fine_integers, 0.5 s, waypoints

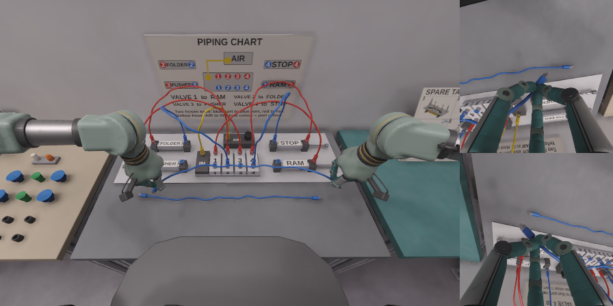R 420 -322 162, 18 6 -98, 23 97 11, 0, tips 0 -4 142, 8 0 147, -7 1 148. L 408 221 160, 9 0 -100, -34 94 -3, 2, tips 0 8 145, 10 -3 147, -8 -2 147. Base. Head 0 50. Camera 103 -1 671, 64 0 -77, 0 -100 0
42036,-32210,16218,3644,29476,1288,0,0,-430,14218,795,4,14726,-684,63,14750,40846,22091,15952,-5279,30066,-263,159,0,829,14526,966,-284,14698,-765,-242,14741,0,0,0,-1,8736

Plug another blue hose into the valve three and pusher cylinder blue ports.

42064,-24417,17224,5434,27506,6965,3951,0,1456,12867,-2913,-1677,11233,3014,-1753,11150,41236,24039,16928,-6778,28469,-5373,0,0,536,14357,-19,14,14196,255,125,14225,-4,-2,-1,-7,8732
